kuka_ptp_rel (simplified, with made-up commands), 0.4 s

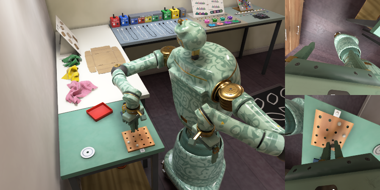R joints 97 14 -82 98 125 -120 15, 478 -8 80, 0 0 -100, 94 33 0, 13. L joints 87 84 -58 144 151 -128 107, 313 320 136, -9 0 -100, 0 -100 0, 110. Torso joints 212. Base. Camera 843 780 924, -38 -71 -59, -87 50 -4

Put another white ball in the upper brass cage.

R: PTP_REL {A1 -0.62, A2 12.03, A3 3.81, A4 13.93, A5 5.55, A6 -4.79, A7 -11.25}
R: GRIP(11.0)
